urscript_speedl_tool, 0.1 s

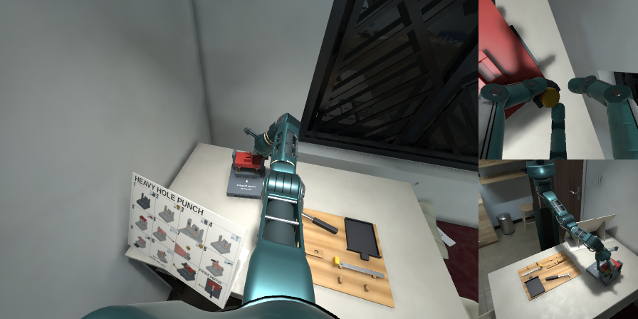R 112 586 635, 5 83 56, 90 -28 32, 32, tips 0 -25 152, 20 11 152, -22 13 153. Base. Head 34 46. Camera 742, 0 71 70, 100 0 0

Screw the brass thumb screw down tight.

speedl(in_tool([0.003, -0.002, 0.007, -0.02, 0.04, -0.08]), a=5)
rq_move(198)
set_thumb([0.000, 0.000, 0.000])
set_index([0.000, 0.000, 0.000])
set_middle([0.000, 0.000, 0.000])
set_base([0.000, 0.000, 0.00])
set_head([0.00, 0.00])
